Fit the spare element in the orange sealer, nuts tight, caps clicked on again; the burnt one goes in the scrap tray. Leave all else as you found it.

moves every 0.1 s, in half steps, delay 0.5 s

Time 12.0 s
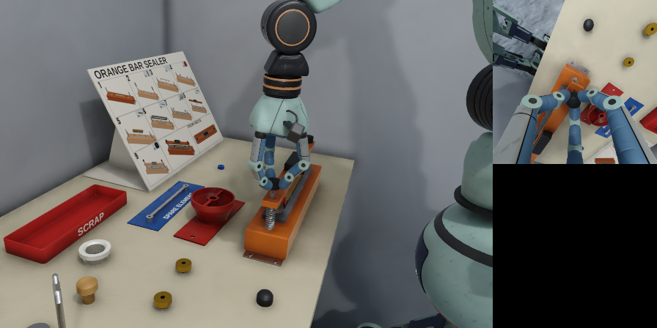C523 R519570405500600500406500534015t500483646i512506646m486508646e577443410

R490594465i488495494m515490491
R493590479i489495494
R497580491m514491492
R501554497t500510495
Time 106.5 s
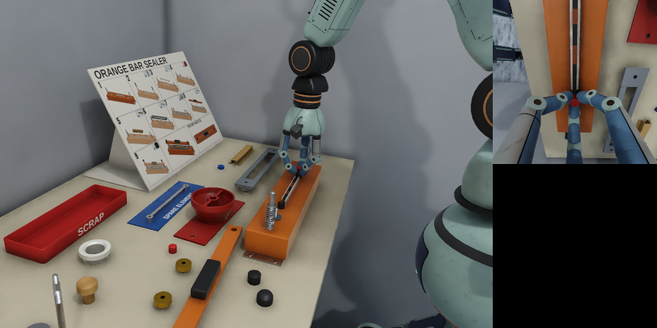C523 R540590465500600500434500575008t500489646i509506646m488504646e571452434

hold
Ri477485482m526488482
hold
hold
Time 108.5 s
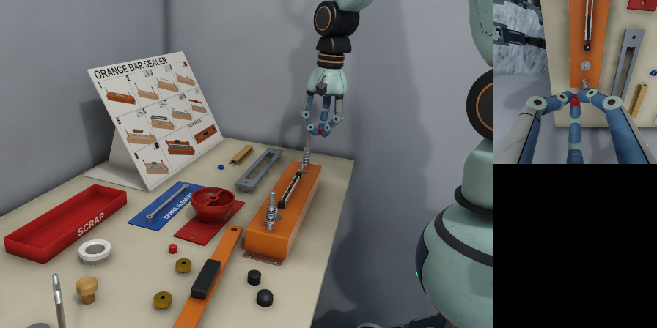C523 R554571483500600500434500575009t500488646i511506646m489506647e584445431

R506580506
R502558499
R500536500502500499500
R500516500t500508496i489494494m511494494
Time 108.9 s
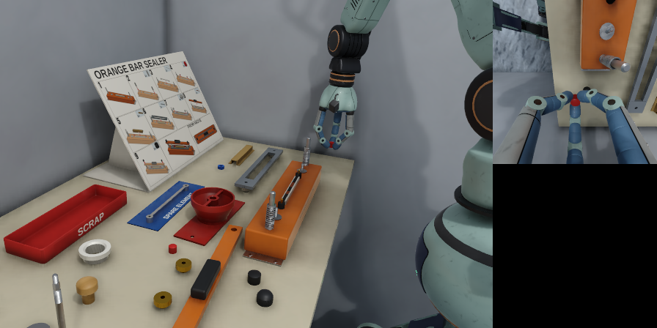C523 R565586495500600499435500576009t500488646i511506646m489507647e581453447

Rt500506497i491495495m509495495
hold
Ri490495495
Rt500505498i493496497m507496497
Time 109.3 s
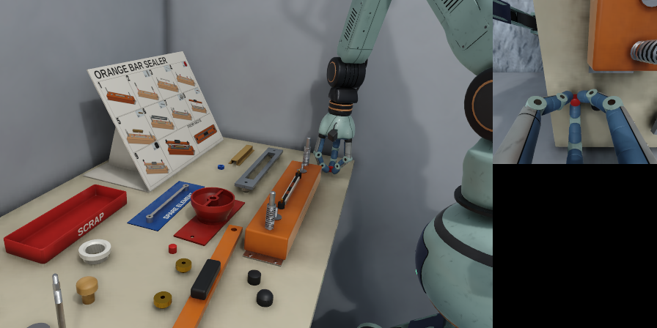C523 R567603498500600499435501576009t500488646i511506646m489507647e577463458

Rt500502499i497499499m502499499
Rt500499500i501501500m499501500
Rt500497500i503502500m497502500
Rt500497500
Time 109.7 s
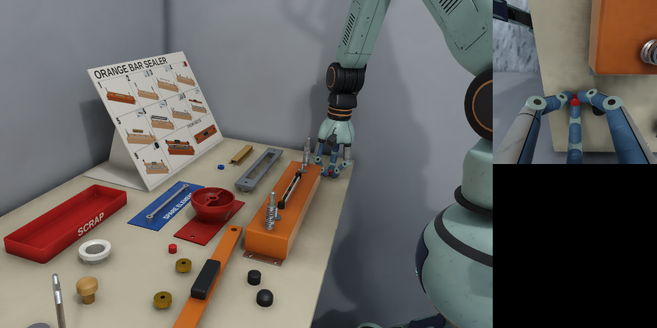C523 R567605498500600500435500576010t500488646i511506646m489507647e577465459

hold
Ri500500499
Ri499500500
hold
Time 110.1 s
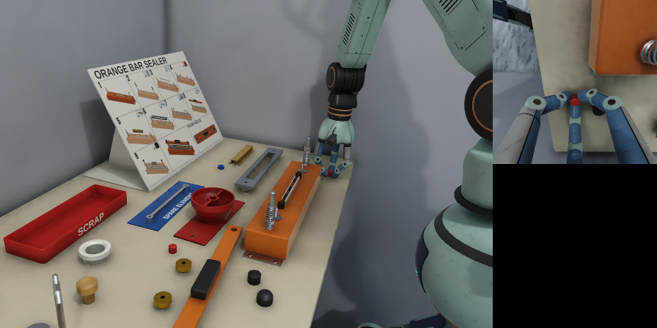C523 R567605498500600500435500576012t500487647i512507647m488507647e577465459

hold
R500496500
R500470500
R499442498m499500500
R496416495i501500500
R490402489t500499500
R478402474
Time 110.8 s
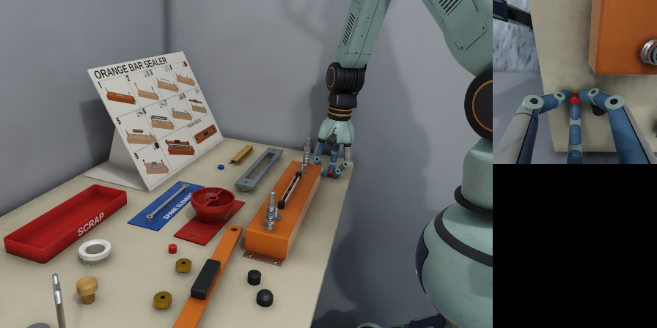C523 R567605498500600500435500576017t500484647i514508646m486509647e577465459

R465412459
R451434445
R442456431
R435482423
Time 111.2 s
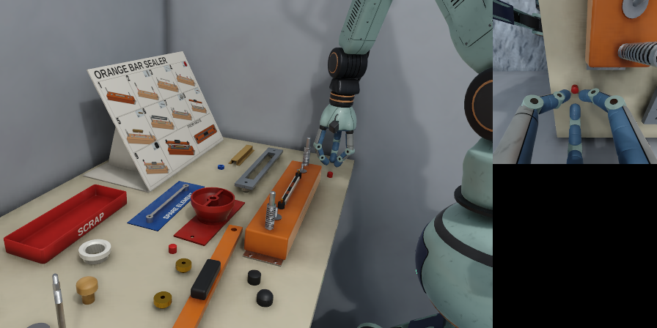C523 R566593497500600500435500576017t500484647i514508646m485509647e580457452

R434508421
R438536426
R443558435
R461572454
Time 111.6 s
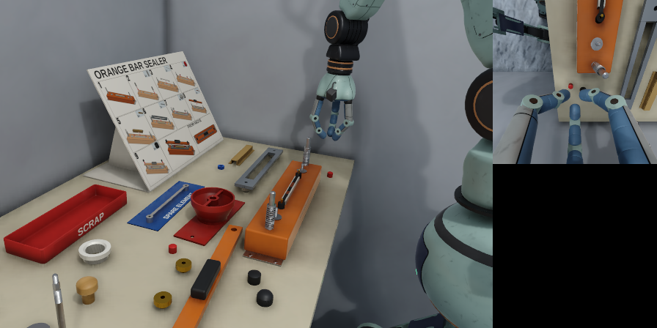C523 R559574489500600501435500576018t500483647i514508646m485509647e584447435

R477578472
R489564487
R497538497
R502518499501498502500
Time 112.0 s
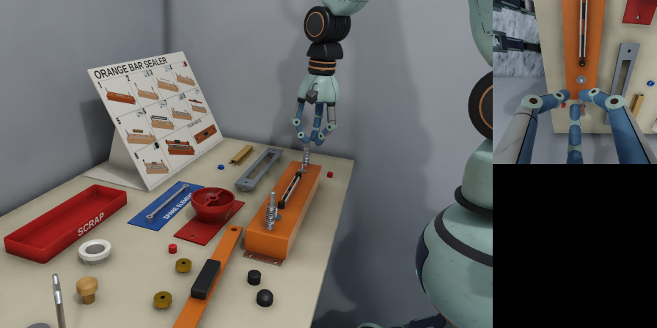C523 R545575472501600501435500576018t500483647i515508646m485509647e581446428

R502506499
Rm499500500
hold
hold
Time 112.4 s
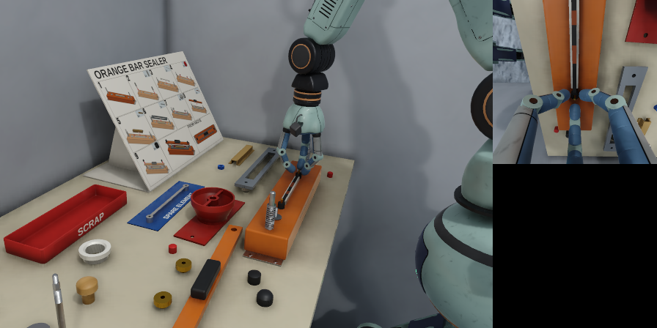C523 R539590465501600500435500576018t500483647i515508646m485509647e570452434

Rt500506500i496498500m504497500
hold
Rt500506500i496498500m505497500
Rt500500499i495498500m501500499
Rt500504498i497498498m505498497
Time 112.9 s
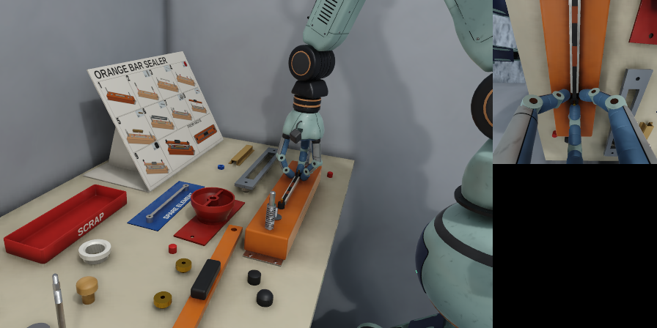C523 R540592464500600500434500576018t500483647i515508646m486508647e569453435

Rt500509496i491495495m511494494
Rt500512495i489494493m514492493
Rt500510495m513492493
Ri489493493
hold
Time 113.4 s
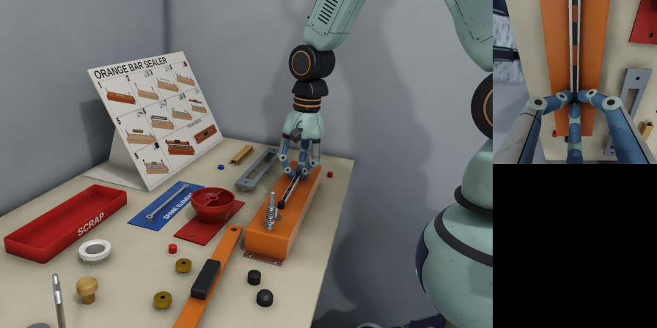C523 R540592465500600500434500576011t500487648i511507647m488507648e569453435

R501498502496500501500
R501496504489500504500
R501494504483502506500
R502492506479502507500
R501490504479500507500t500510495m511492493
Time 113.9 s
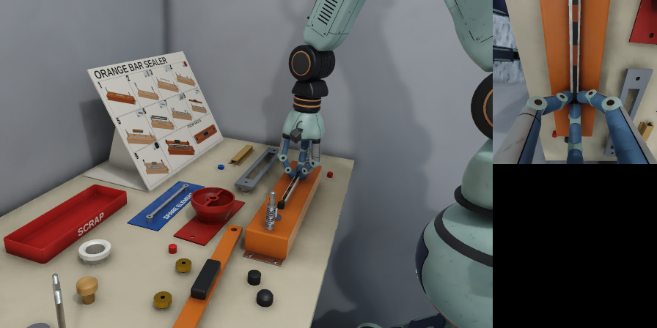C523 R540592465500600500434500576009t500488647i510506646m489507647e569453435

R501492504481500507500
R501490502485500505500
R501488502
R500486500500500500500
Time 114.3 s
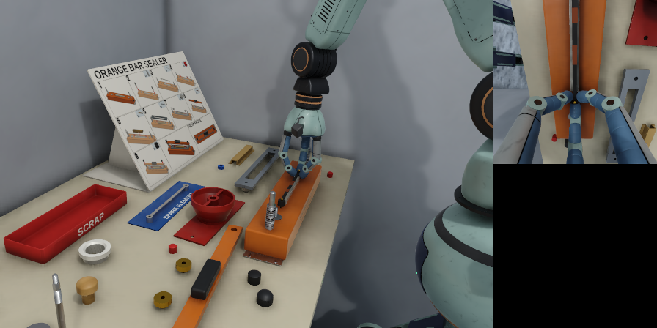C523 R540591465497600491435505576008t500488647i510506646m489507647e570454437

R499482498506500498500
R499480498509500497500
R499478498511500496500
R499482498509500497500
